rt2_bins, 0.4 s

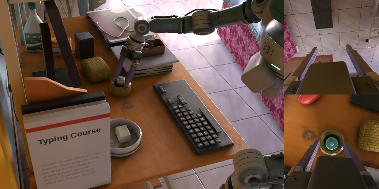R 423 -439 65, 35 7 -93, 20 -98 0, 66. L 397 295 121, 0 0 -100, 0 -100 0, 80. Camera 775 641 870, -30 -73 -61, -94 34 5

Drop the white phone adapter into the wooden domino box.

0 128 128 136 128 128 128 39 128 128 128 128 128 128 0
